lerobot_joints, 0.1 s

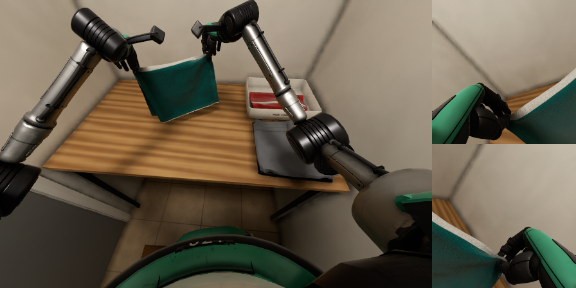R joints 62 11 -31 79 25 -66 13, 689 -71 297, 38 13 -92, 87 29 40, 0, tips 18 44 122, 21 60 127, 4 57 126, -12 50 122, -27 52 109. L joints 60 35 -42 106 12 -88 54, 613 176 301, 39 12 -91, -88 -25 -41, 0, tips 15 -46 122, 21 -58 126, 5 -55 125, -13 -50 121, -28 -52 109. Torso joints 281. Base. Head -7 49. Camera 102 -31 529, 59 -7 -80, -12 -99 -1
{"right_j1.pos": 62.2, "right_j2.pos": 11.2, "right_j3.pos": -30.9, "right_j4.pos": 79.2, "right_j5.pos": 24.5, "right_j6.pos": -65.6, "right_j7.pos": 13.2, "right_grip.pos": 0, "right_thumb_x.pos": 17.8, "right_thumb_y.pos": 44.0, "right_thumb_z.pos": 122.4, "right_index_x.pos": 21.4, "right_index_y.pos": 60.4, "right_index_z.pos": 126.7, "right_middle_x.pos": 3.5, "right_middle_y.pos": 56.9, "right_middle_z.pos": 126.0, "right_ring_x.pos": -12.4, "right_ring_y.pos": 49.9, "right_ring_z.pos": 121.8, "right_little_x.pos": -27.2, "right_little_y.pos": 52.0, "right_little_z.pos": 109.2, "left_j1.pos": 59.5, "left_j2.pos": 35.1, "left_j3.pos": -42.0, "left_j4.pos": 105.8, "left_j5.pos": 12.3, "left_j6.pos": -87.6, "left_j7.pos": 54.1, "left_grip.pos": 0, "left_thumb_x.pos": 15.0, "left_thumb_y.pos": -45.8, "left_thumb_z.pos": 121.8, "left_index_x.pos": 21.2, "left_index_y.pos": -58.5, "left_index_z.pos": 126.2, "left_middle_x.pos": 4.5, "left_middle_y.pos": -55.4, "left_middle_z.pos": 125.2, "left_ring_x.pos": -12.8, "left_ring_y.pos": -50.3, "left_ring_z.pos": 121.4, "left_little_x.pos": -28.0, "left_little_y.pos": -52.2, "left_little_z.pos": 109.2, "t1.pos": 281.0, "forward.pos": 0.0, "left.pos": 0.0, "turn_left.pos": 0.0, "pan.pos": -6.8, "tilt.pos": 48.8}

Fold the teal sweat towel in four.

{"right_j1.pos": 62.3, "right_j2.pos": 11.1, "right_j3.pos": -30.9, "right_j4.pos": 78.5, "right_j5.pos": 24.7, "right_j6.pos": -65.2, "right_j7.pos": 12.9, "right_grip.pos": 0, "right_thumb_x.pos": 21.0, "right_thumb_y.pos": 77.4, "right_thumb_z.pos": 102.4, "right_index_x.pos": 19.5, "right_index_y.pos": 33.1, "right_index_z.pos": 114.3, "right_middle_x.pos": 4.8, "right_middle_y.pos": 43.7, "right_middle_z.pos": 119.6, "right_ring_x.pos": -12.4, "right_ring_y.pos": 50.2, "right_ring_z.pos": 121.8, "right_little_x.pos": -27.2, "right_little_y.pos": 52.3, "right_little_z.pos": 109.2, "left_j1.pos": 59.6, "left_j2.pos": 34.9, "left_j3.pos": -42.1, "left_j4.pos": 105.2, "left_j5.pos": 12.2, "left_j6.pos": -87.4, "left_j7.pos": 54.0, "left_grip.pos": 0, "left_thumb_x.pos": 20.4, "left_thumb_y.pos": -77.3, "left_thumb_z.pos": 102.2, "left_index_x.pos": 19.6, "left_index_y.pos": -33.5, "left_index_z.pos": 114.2, "left_middle_x.pos": 5.1, "left_middle_y.pos": -44.1, "left_middle_z.pos": 119.7, "left_ring_x.pos": -12.8, "left_ring_y.pos": -50.2, "left_ring_z.pos": 121.4, "left_little_x.pos": -27.9, "left_little_y.pos": -52.2, "left_little_z.pos": 109.2, "t1.pos": 281.0, "forward.pos": 2.5, "left.pos": -1.0, "turn_left.pos": 0.5, "pan.pos": -6.8, "tilt.pos": 48.8}
